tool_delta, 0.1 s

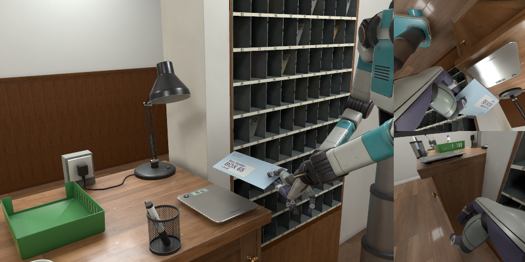R 364 594 1106, 1 73 -68, -98 14 14, 30, tips 15 25 122, 21 70 123, 4 71 122, -12 71 120, -28 72 108. L 208 387 926, -55 -3 84, -19 -97 -16, 0, tips 16 -36 119, 21 -48 119, 5 -47 123, -13 -50 118, -28 -100 99. Camera 1407, -1 25 97, 100 3 0

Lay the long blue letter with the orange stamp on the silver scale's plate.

R500500500500500500501t500500500i500500500m500500500r500500500l500500500 L544500490501504518500t500491496i500504499m500503498r501499500l500499500
